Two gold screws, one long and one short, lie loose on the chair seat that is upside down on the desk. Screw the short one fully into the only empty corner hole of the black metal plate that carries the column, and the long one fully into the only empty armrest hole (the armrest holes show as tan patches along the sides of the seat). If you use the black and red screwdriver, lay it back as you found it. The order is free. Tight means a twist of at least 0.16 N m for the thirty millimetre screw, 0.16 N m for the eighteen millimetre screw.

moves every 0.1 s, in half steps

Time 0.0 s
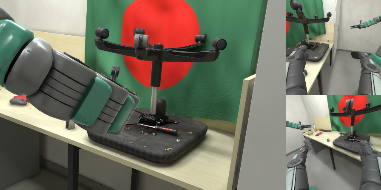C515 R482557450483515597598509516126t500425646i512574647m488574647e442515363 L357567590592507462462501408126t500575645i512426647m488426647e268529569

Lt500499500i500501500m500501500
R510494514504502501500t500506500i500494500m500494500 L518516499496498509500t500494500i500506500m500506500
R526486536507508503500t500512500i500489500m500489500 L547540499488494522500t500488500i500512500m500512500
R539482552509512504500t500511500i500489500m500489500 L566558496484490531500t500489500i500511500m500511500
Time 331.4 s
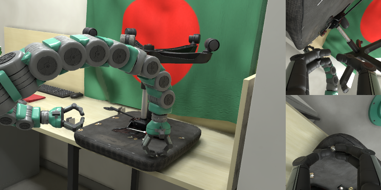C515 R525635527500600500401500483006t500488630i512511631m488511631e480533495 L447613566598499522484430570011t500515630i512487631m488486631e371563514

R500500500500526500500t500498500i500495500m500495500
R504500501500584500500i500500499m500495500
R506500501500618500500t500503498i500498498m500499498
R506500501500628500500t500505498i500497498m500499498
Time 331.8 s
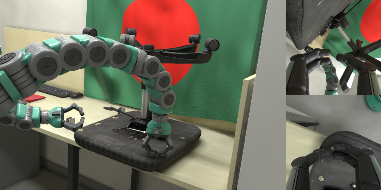C515 R525635527500600500401500511004t500487630i512509630m488506631e480534495 L447613566598499522484430570011t500515630i512487631m488486631e371563514

R506500499500628500500i500497499m500500499
R507500497500626500500
R505500497500628500500
R505500495500628500500
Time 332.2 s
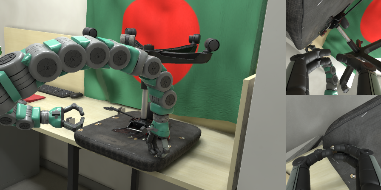C515 R526635526500600500447500585002t500489629i512509630m488506629e481534495 L447613566598499522484430570011t500515630i512487631m488486631e371563514

R503500494500628500500
R503500494500628500500
R501500494500626500500
R501500494500622500500
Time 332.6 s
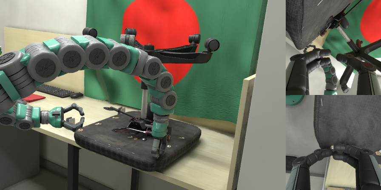C515 R526635525500600500543500590002t500489629i512509631m488506629e481534494 L447613566598499522484430570011t500515630i512487631m488486631e371563514

R499500494500622500500
R499500494500622500500
R497500495498622500500
R497500495498622500500
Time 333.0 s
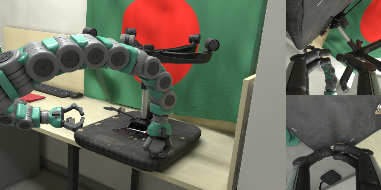C515 R525635525500600501593500536002t500489629i512509631m488506629e480534493 L447613566598499522484430570011t500515630i512487631m488486631e371563514

R496500497500620500500
R494500497500622500500
R494500499500622500500
R494500501500622500500
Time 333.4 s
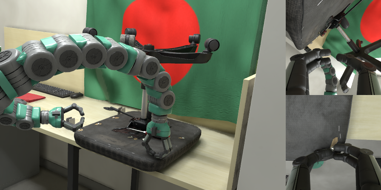C515 R524635525500600500583500444001t500489629i512509631m488506629e479534493 L447613566598499522484430570011t500515630i512487631m488486631e371563514

R496500501500622500500
R496500501500622500500
R497500504500622500500
R497500504500624500500
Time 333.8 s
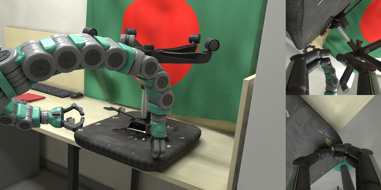C515 R524635525500600500512500401002t500489630i512508631m488506629e478534494 L447613566598499522484430570011t500515630i512487631m488486631e371563514

R499500504500614500500
R500500502500572500500t500501499i500500499m500502501
R498500500500516500500t500497499i500504499m500507501
R499500496500448500500t500495500i500507500m500509501
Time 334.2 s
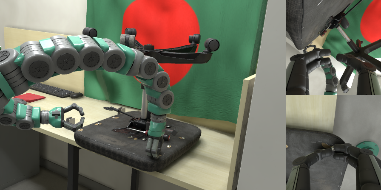C515 R524635526500600500462500407003t500488629i512509631m488508630e477535494 L447613566598499522484430570011t500515630i512487631m488486631e371563514

R499498494500400500500t500495500i500507500
R501498494500380500500t500496500
R501500494500378500500t500499500
R503500494500380500500
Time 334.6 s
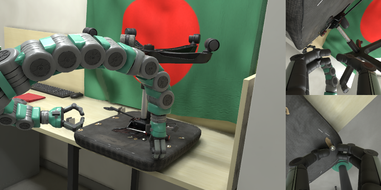C515 R524635525500600500526500404015t500483629i512515631m488515630e478534493 L447613566598499522484430570011t500515630i512487631m488486631e371563514

R505500497500380500500
R507502497500380500500
R506502499500378500500i500499500
R506500499500378500500
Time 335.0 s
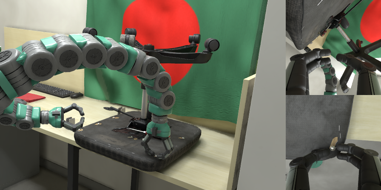C515 R525635524500600500594500466015t500483629i512516631m488515630e479534493 L447613566598499522484430570011t500515630i512487631m488486631e371563514

R504498501500378500500
R506498501500380500500
R506500501500380500500
R505500505500378500500
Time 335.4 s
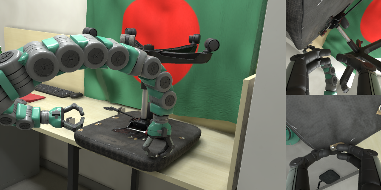C515 R526635524500600500592500539015t500483629i512515631m488515630e480534493 L447613566598499522484430570011t500515630i512487631m488486631e371563514

R505500505500378500500
R503500505500380500500
R501500504500378500500
R500498508500378500500
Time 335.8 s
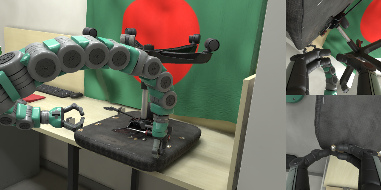C515 R526635525500600500531500595015t500483629i512515631m488515630e481534494 L447613566598499522484430570011t500515630i512487631m488486631e371563514

R499498506500376500500
R497500506500374500500
R497500506500372500500
R497500506500372500500
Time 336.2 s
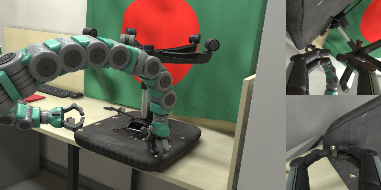C515 R526635527500600500437500577015t500483629i512515631m488515630e480534495 L447613566598499522484430570011t500515630i512487631m488486631e371563514

R495500503500372500500
R494500501500374500500
R494500499500374500500
R494500499500396500500
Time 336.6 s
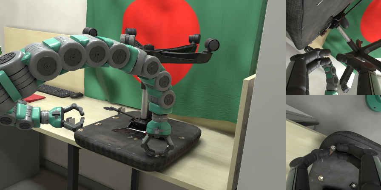C515 R525635527500600500400500499015t500483629i512515631m488515630e480534495 L447613566598499522484430570011t500515630i512487631m488486631e371563514

R496500499500442500500
hold
hold
hold
R498502500t500505500i500495500m500495500
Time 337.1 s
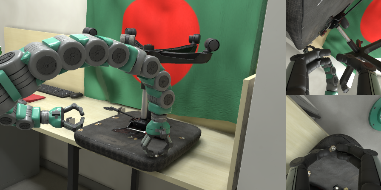C515 R524635527500600500404500473015t500483629i512515631m488515630e480533495 L447613566598499522484430570011t500515630i512487631m488486631e371563514

R500504500500510502500
R502504500500552502500i500495500m500495500
R504502501500596500500t500501500i500495500m500495500
R506500501498622500500t500498500i500495500m500495500
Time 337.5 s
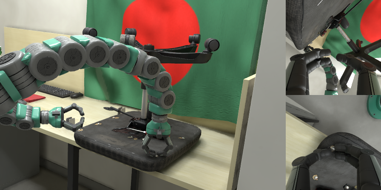C515 R525635527500600500400500507005t500488629i512509631m488509631e480534495 L447613566598499522484430570011t500515630i512487631m488486631e371563514

R506500499500628500500i500501500m500495500
R507502497500630500500t500502499i500499499m500499499
R507502495500628500500i500498499m500500499
R507500495498628500500t500504499i500497499m500500499
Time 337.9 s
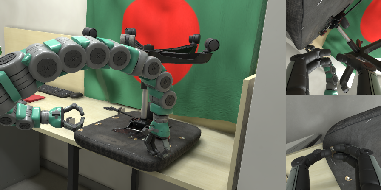C515 R526635526499600500443500582003t500488629i512508630m488506630e481535495 L447613566598499522484430570011t500515630i512487631m488486631e371563514

R505500495498628500500
R505500495500628498500
R503500494500628498500t500503499i500497499m500499500
R503500494500624500500
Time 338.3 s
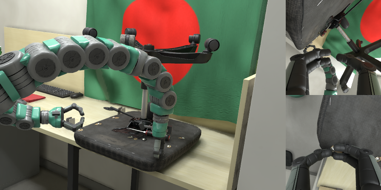C515 R526635525500600500529500596002t500489629i512508630m488506630e481535494 L447613566598499522484430570011t500515630i512487631m488486631e371563514

R501502494500622500500
R501502494498622500500
R499502494498622500500
R497502493498622500500
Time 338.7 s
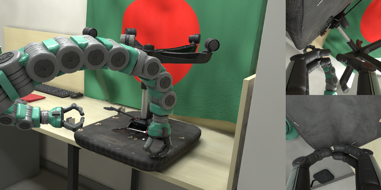C515 R525635525499600500587501550001t500489629i512508630m488505630e480535494 L447613566598499522484430570011t500515630i512487631m488486631e371563514

R497502493500622500500
R497502495500622500500
R495502495500622500500
R494502497498622500500
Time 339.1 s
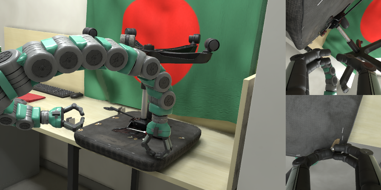C515 R525635525500600500590501457001t500489629i512508630m488505630e479535493 L447613566598499522484430570011t500515630i512487631m488486631e371563514

R494502497498622500500
R494502499498622500500
R494502501500620500500
R494502501500622500500
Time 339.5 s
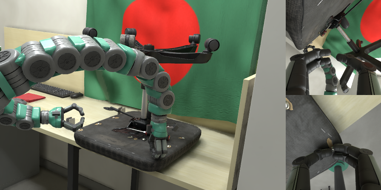C515 R524635525500600500527500404001t500488629i512508631m488505630e478535494 L447614566598499522484430570011t500515630i512487631m488486631e371563514

R495502503500624500500
R495502503498604502500e497502504
R496502501500558502500t500500499i500501499m500504500e500498502
R496502497500494500500t500497500i500506500m500508501
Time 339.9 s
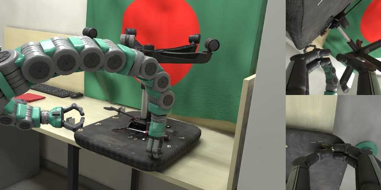C515 R524635526500600500460500408002t500488629i512508630m488506630e478536495 L447613566598499522484430570011t500515630i512487631m488486631e371563514

R494500497500430500500t500496500i500508500m500510501 L500500500
R495500495500392500500t500495501i500508501m500507501
R499500494500378500500t500497500i500504500
R503500494500378500500t500499500i500501500
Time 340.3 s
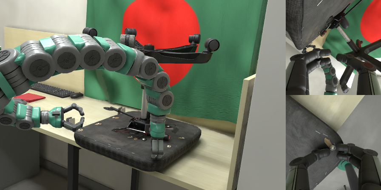C515 R523635525500600500522500402015t500484629i512515631m488515631e478535494 L447613566598499522484430570011t500515630i512487631m488486631e371563514

R507500495500378500500
R507500497500378500500
R507500495502378502500
R505500497502380502500
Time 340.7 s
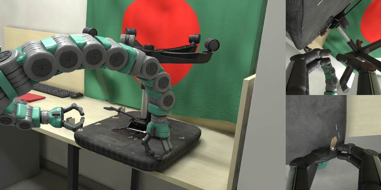C515 R524635524499600500588500453015t500483629i512515631m488515631e479534493 L447613566598499522484430570011t500515630i512487631m488486631e371563514

R506500499500380500500
R506498503500378498500
R506500501502378500500
R506500501502380500500
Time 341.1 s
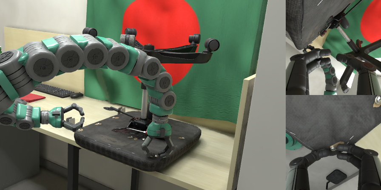C515 R525635524500600500593500536015t500483629i512515631m488515631e480534493 L447613566598499522484430570011t500515630i512487631m488486631e371563514

R505500505500380500500
R503498507500378500500
R503500505500376500500
R501500506500374500500
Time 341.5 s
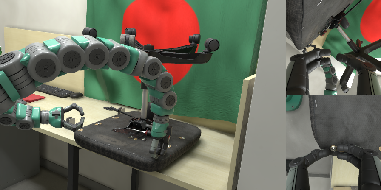C515 R526635525500600500534500594015t500483629i512515631m488515631e481535494 L447613566598499522484430570011t500515630i512487631m488486631e371563514

R498500508500372500500
R499500506500372500500
R499500504500374502500
R497500506500374502500
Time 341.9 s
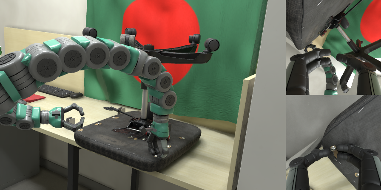C515 R526635526500600500457500590015t500483629i512515631m488515631e481535495 L447613566598499522484430570011t500515630i512487631m488486631e371563514

R495500505502372500500
R494500501502372500500t500502500i500498500m500498500
R494500499500374500500t500506500i500495500m500495500
R494500501500376500500t500505500m500495500
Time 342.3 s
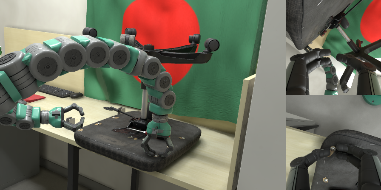C515 R525635527500600500401500512011t500486629i512514631m488513631e480534495 L447613566598499522484430570011t500515630i512487631m488486631e371563514

R496500501500414500500t500504500i500495500m500495500
Rt500498500i500495500m500495500
R500500500500532500500i500495500m500495500
R504500501500588500500t500500499i500499499m500499499
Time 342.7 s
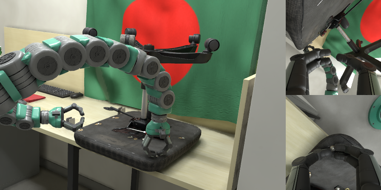C515 R524635527500600500403500476005t500487629i512509631m488508631e480534495 L447613566598499522484430570011t500515630i512487631m488486631e371563514

R506500501500620500500t500504498i500498498m500499498
R506500499500628500500
R507498497500628500500t500504499i500498499m500499499
R507498497500628500500m500499500
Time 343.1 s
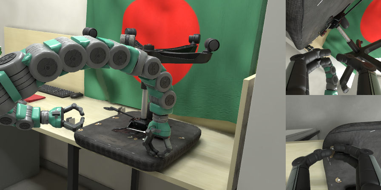C515 R526635527499600500423500564002t500489629i512509630m488506629e481535495 L447614566598499522484430570011t500515630i512487631m488486631e371563514

R505500495500626500500
R503500494498628500500
R503500494498628500500
R501500494500628500500
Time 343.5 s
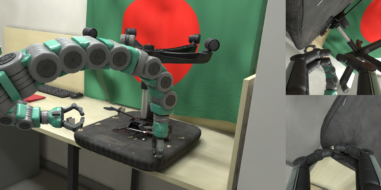C515 R526635526499600500503500600001t500489629i512509631m488506629e481535494 L447613566598499522484430570011t500515630i512487631m488486631e371563514

R501500494500626500500
R499500494498624500500
R499500494498622500500
R497500493500622500500
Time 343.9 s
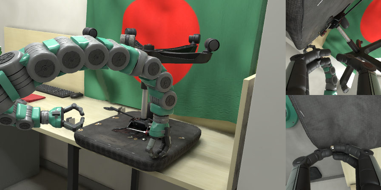C515 R526635525499600500578501562001t500489629i512509631m488506629e480535494 L447614566598499522484430570011t500515630i512487631m488486631e371563514

R497500495500622500500
R494500497498622500500
R494500497498620500500
R494500497500622500500
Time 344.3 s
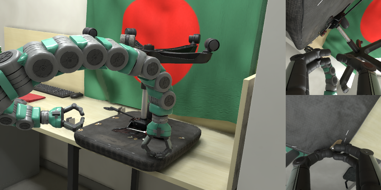C515 R525635524499600500598500482001t500489629i512509631m488506629e479535493 L447614566598499522484430570011t500515630i512487631m488486631e371563514

R494500499500622500500
R494500499500622500500
R494500501498622500500t500504498i500496498m500499500
R495500503498620500500
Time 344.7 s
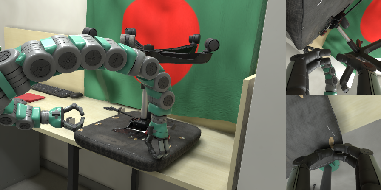C515 R524635525499600500550500414001t500489630i512509631m488505629e478535493 L447613566598499522484430570011t500515630i512487631m488486631e371563514

R495500503498622500500t500505497i500495498m500498499
R497500504500624500500
R497500504500612500500i500495497m500498499
R498500502500568500500t500502498i500499498m500503501
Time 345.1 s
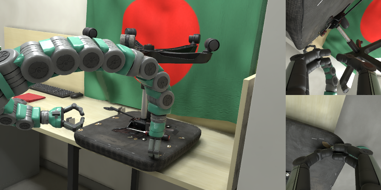C515 R524635526500600500470500405000t500489630i512508631m488504628e477536494 L447613566598499522484430570011t500515630i512487631m488486631e371563514

Rt500498499i500504499m500508502
Rt500495500i500507500m500511502
Rt500495500i500508500
Rt500495500i500505500
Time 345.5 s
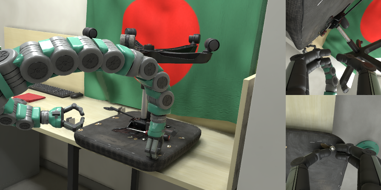C515 R523635526500600500459500409012t500485630i512514631m488513630e477536494 L447613566598499522484430570011t500515630i512487631m488486631e371563514

Rt500498500i500502500
Rm500501500
R500500500500498500500t500501500
R500500498500464500500
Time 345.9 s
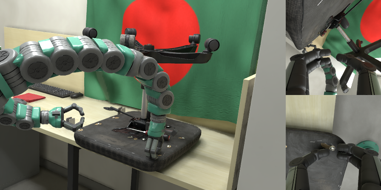C515 R523635526500600500460500408016t500483629i512516631m488515631e477536494 L447613566598499522484430570011t500515630i512487631m488486631e371563514

R501500496500416500500
R499500494500384500500
R502500492500378500500
R503500494500378500500
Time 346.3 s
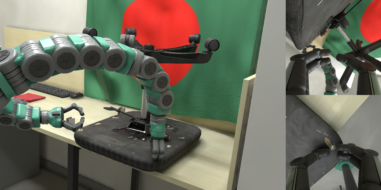C515 R523635525500600500528500404015t500484629i512516631m488515631e478535493 L447613566598499522484430570011t500515630i512487631m488486631e371563514

R505500497502380500500
R507500497502378500500
R507498497500380500500
R507500497500378500500
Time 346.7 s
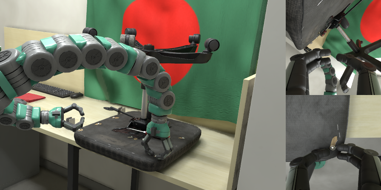C515 R524635524500600500586500449015t500484629i512516631m488515631e479534493 L447613566598499522484430570011t500515630i512487631m488486631e371563514

R506500499500378500500
R508500502500378500500
R505500505500380500500
R506500503502380500500
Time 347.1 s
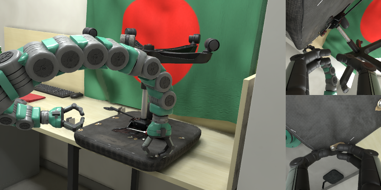C515 R525635524500600499595500532015t500484629i512516631m488515631e480534493 L447613566598499522484430570011t500515630i512487631m488486631e371563514

R506498503502378500500
R503498505500378500500
R503500507500378500500
R501500506500374500500
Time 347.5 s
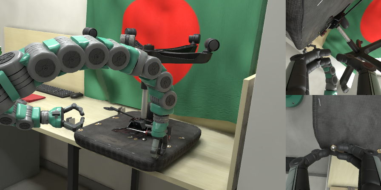C515 R526635525500600500528500596015t500484629i512516631m488515631e481535494 L447613566598499522484430570011t500515630i512487631m488486631e371563514

R499500506500372500500
R497500506500372500500
R497500506500374502500
R497500506500374502500
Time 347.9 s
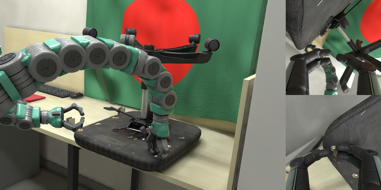C515 R526635526500600500451500587015t500484629i512516631m488515631e481535495 L447613566598499522484430570011t500515630i512487631m488486631e371563514

R495500505502372500500
R494500501502372500500t500503500i500497500m500497500
R494500499500374500500t500505500i500495500m500495500
R494500499500384500500i500495500m500495500
